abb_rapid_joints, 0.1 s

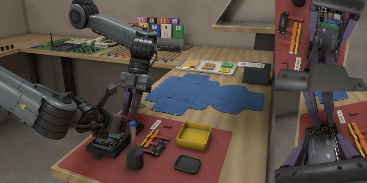R joints -5 12 -23 73 -59 -15 159, 271 14 32, -1 82 -57, 100 0 -1, 76. L joints -14 2 -4 93 -69 -57 -20, 284 57 61, 0 -50 -87, -100 -1 0, 18. Torso joints 707. Base. Camera 641 -583 426, -42 83 -37, 89 45 -2
T_ROB_R: MoveAbsJ [-5.4,12.2,-23.0,73.3,-59.0,-14.7,159.3], vmax, fine, tool0;
T_ROB_R: g_MoveTo 75.6;
T_ROB_L: MoveAbsJ [-13.8,1.7,-3.9,93.3,-68.7,-57.0,-19.6], vmax, fine, tool0;
T_ROB_L: g_MoveTo 18.2;
Set_torso [707.1];
Set_base [0.0,0.0,0.0];

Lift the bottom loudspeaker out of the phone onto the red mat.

T_ROB_R: MoveAbsJ [-5.3,12.1,-23.1,72.8,-58.6,-14.5,158.9], vmax, fine, tool0;
T_ROB_R: g_MoveTo 65.7;
Set_base [-0.1,0.2,0.0];
